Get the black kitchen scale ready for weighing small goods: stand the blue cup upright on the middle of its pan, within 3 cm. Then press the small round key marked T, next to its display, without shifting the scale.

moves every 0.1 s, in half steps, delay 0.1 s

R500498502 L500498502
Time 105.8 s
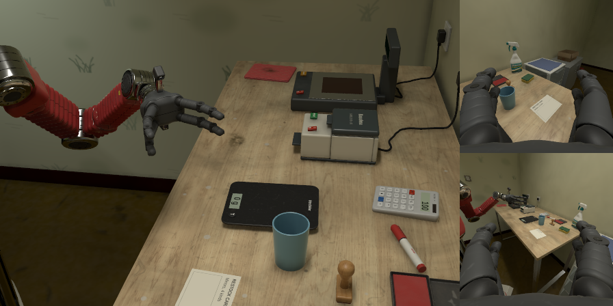C531 R375606342573508567568491427126t518426647i518574647m482574647r482426647e280640352 L466621468549507413413499450126t518574647i518426647m482426647r482574647e382664558

L510506502504498503500t500496500i500504500m500504500r500496500
L524518501509496506500t500493500i500508500m500508500r500492500
L543532498516494511500t500490500i500510500m500510500r500490500
L559544499524492515500t500490500i500510500m500510500r500490500
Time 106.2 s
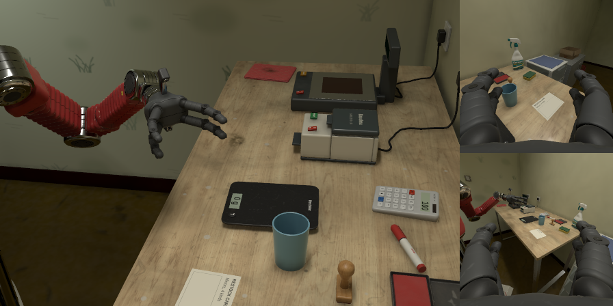C531 R375606342573508567568491427126t518426647i518574647m482574647r482426647e280640352 L471625468551515415414498448117t518567647i518434647m482434647r482566647e387661559

L567550499525492517500t500491500i500510500m500510500r500490500
L570552497527492518500t500493500i500504500m500504500r500496500
L569552493527490518500i500504500m500504500r500496500
L567552491527490518500t500499501i500511501m500511501r500489501
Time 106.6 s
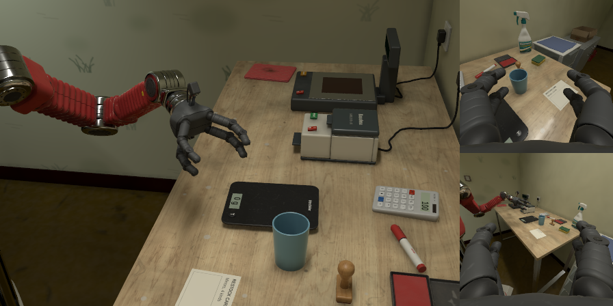C531 R375606342573508567568491427126t518426647i518574647m482574647r482426647e280640352 L486637467553537423418498443099t518557647i518442647m482442647r482558647e401654561

L565554488527490518500t500505500i500501500m500501500r500499500
L566554486525490517500t500501500i500499500m500499500r500501500
L559550481523490517500t500497500i500502500m500502500r500498500
L545540480520492514500t500497499i500499499m500499499r500501499
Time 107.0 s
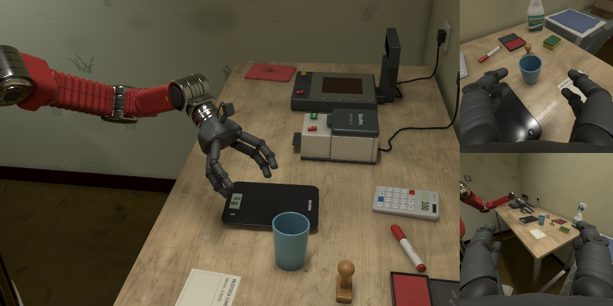C531 R375606342573508567568491427126t518426647i518574647m482574647r482426647e280640352 L500650464551556435422499437097t518558647i518445647m482445647r482555647e417645558

L530526483515494509500
L519518487511496506500
L508508491
Li500499500m500499500r500501500
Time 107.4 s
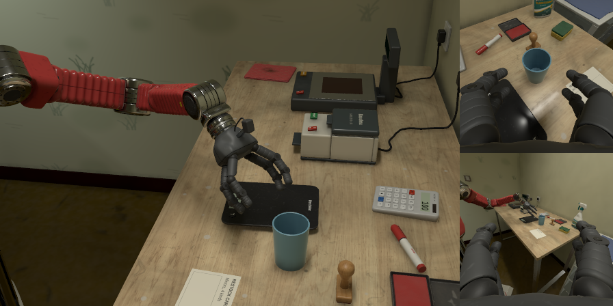C531 R375606342573508567568491427126t518426647i518574647m482574647r482426647e280640352 L505655461550564442424500435096t518556646i518445646m482445646r482555646e424640556

hold
L500496502500500500500
L500498502t500499500i500501500m500501500r500499500
L505506495t500495500i500505500m500505500r500495500
L511518486t500494500
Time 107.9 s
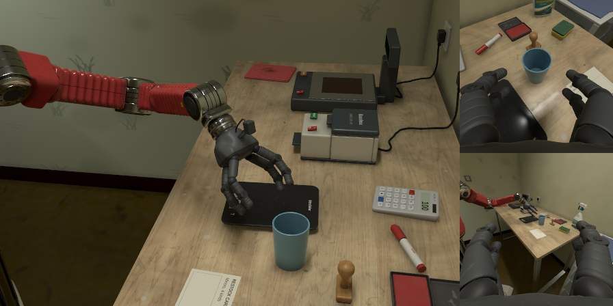C531 R375606342573508567568491427126t518426647i518574647m482574647r482426647e280640352 L505655461550564442424500435094t518555646i518445646m482445646r482555646e424639555

L519530477i500506500m500506500r500494500
L525540468i500506500m500506500r500494500
L532546463i500506500m500506500r500494500
L532544463t500498500i500506500m500506500r500494500
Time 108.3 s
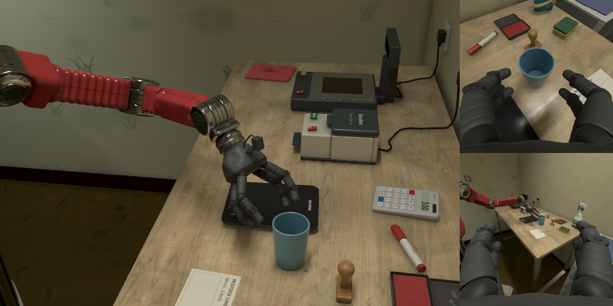C531 R375606342573508567568491427126t518426647i518574647m482574647r482426647e280640352 L510664454550564442424500435082t518550646i518452646m482452646r482548646e429638551

L529538467t500497500i500505500m500505500r500495500
L523530474t500496500i500505500m500505500r500495500
L516520481t500496500i500505500m500505500r500495500
L509512487t500496500i500505500m500505500r500495500
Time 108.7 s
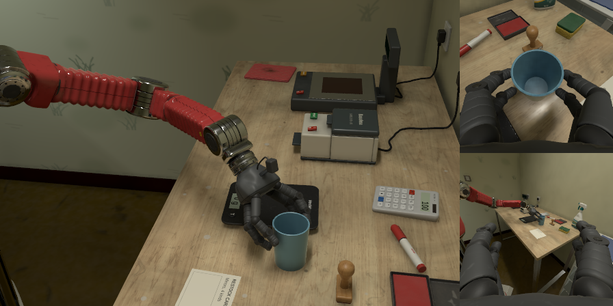C531 R375606342573508567568491427126t518426647i518574647m482574647r482426647e280640352 L516671448550564442424500435072t518546646i518458646m482458646r482542646e434637546

L505504493t500495500i500505500m500505500r500495500
Lt500495500i500505500m500505500r500495500
Lt500495500i500500501m500505500r500500501
Lt500500501m500505500r500501500
Lt500498500i500504500m500503500r500496500
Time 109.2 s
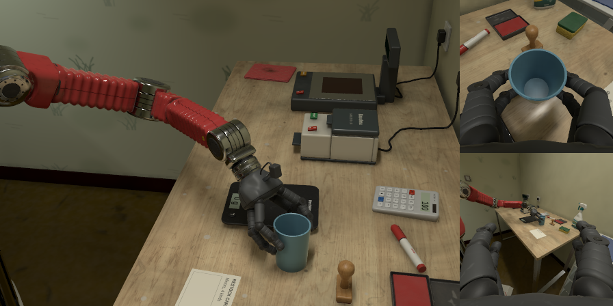C531 R375606342573508567568491427126t518426647i518574647m482574647r482426647e280640352 L516672447550564442424500435067t518542647i518459647m482463646r482540647e435637545

Lt500494499i500511498m500508499r500490498
Lt500489499i500515498m500512498r500485498
Lt500489499i500515498m500514498
hold
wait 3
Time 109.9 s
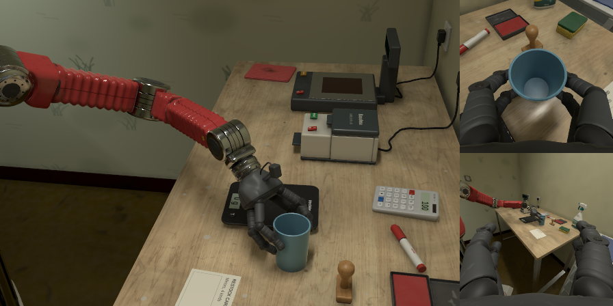C531 R375606342573508567568491427126t518426647i518574647m482574647r482426647e280640352 L516672447550564442424500435064t519541646i518461647m482465646r482538646e435637545

L498496502
hold
hold
L500492502
L498476508
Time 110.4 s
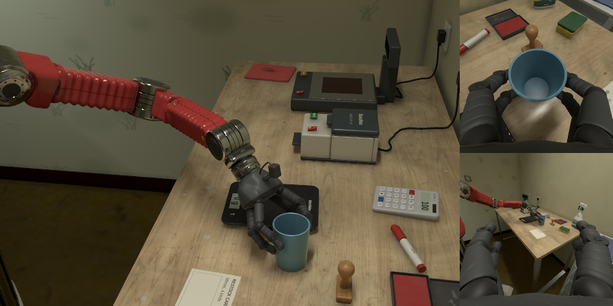C531 R375606342573508567568491427126t518426647i518574647m482574647r482426647e280640352 L516672447550564442424500435064t519541646i518461647m482465647r482538646e435637545

L498458520500498500500
L496448550500490500500
R498496502 L494448582502482500500
L494462605502478502500
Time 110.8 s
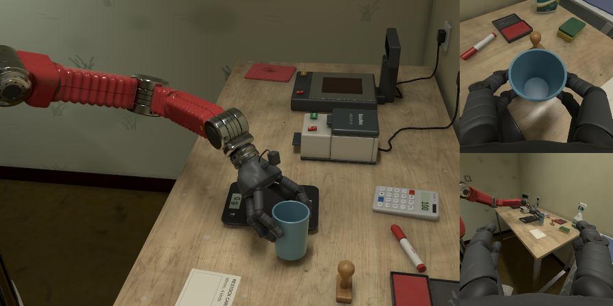C531 R375607342573508568568491427126t518426647i518574647m482574647r482426647e280640352 L516664455552564444427500431064t519541646i518461647m482465647r482538646e431636551

L494478611502478502500
L494496613502478502500
L493506609502478500500
L494514593502480500500
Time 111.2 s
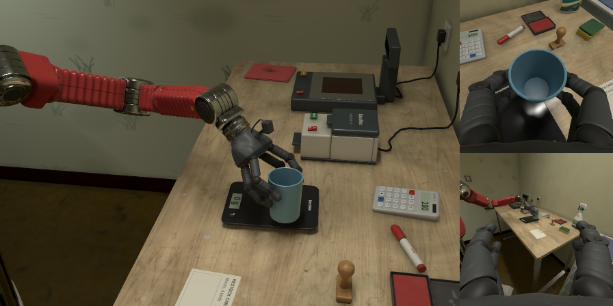C531 R375606342573508568568491427126t518426647i518574647m482574647r482426647e280640352 L515660478560566454439499421064t519541646i518461647m482465647r482538646e418643559

L497516567502488500500
L500518543
R500498500 L498518522500498500500
L498510508500498500500
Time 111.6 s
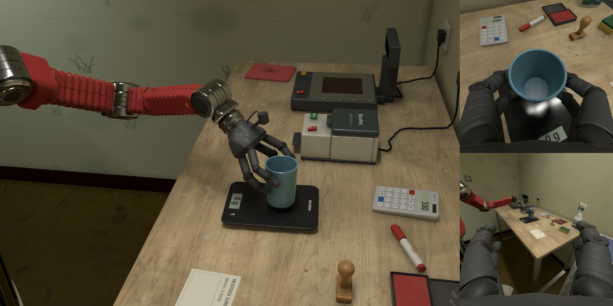C531 R375606342573508567568491427126t518426647i518574647m482574647r482426647e280640352 L514664491563566459445500416064t519541646i518461647m482465647r482538646e412645561

hold
hold
hold
hold
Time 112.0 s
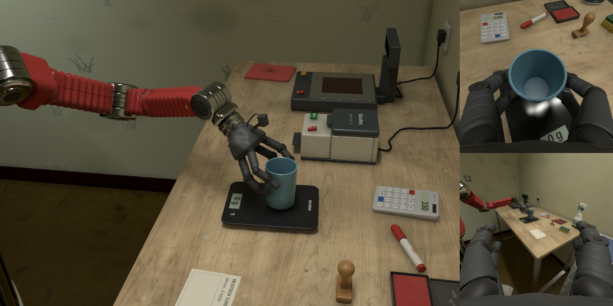C531 R375606342573508567568491427126t518426647i518574647m482574647r482426647e280640352 L514665491563566459446500416064t519541646i518461647m482465647r482538646e412646561

L498502502
L500506502
L500508502
L500506500
L498506500
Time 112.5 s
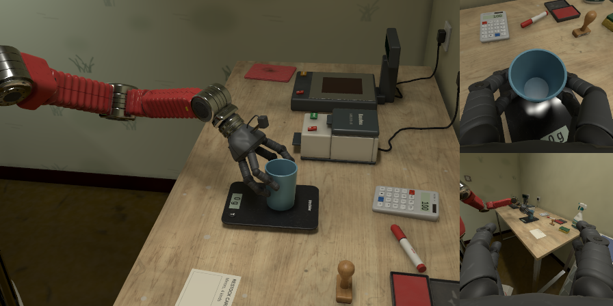C531 R375606342573508567568491427126t518426647i518574647m482574647r482426647e280640352 L514667491563566459446500416064t519541646i518461647m482465647r482538646e411646561

L498506500
L498506502
L500498502
hold
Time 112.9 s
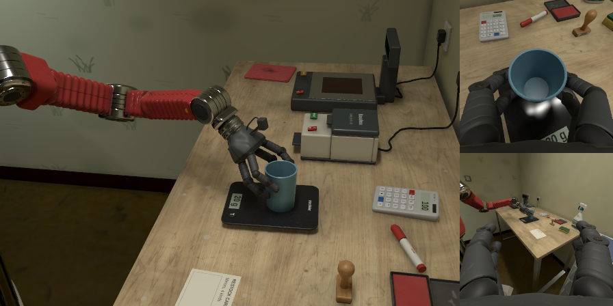C531 R375606342573508567568491427126t518426647i518574647m482574647r482426647e280640352 L514667491563566459446500416064t519541646i518461647m482465647r482537646e411646561

hold
hold
hold
hold
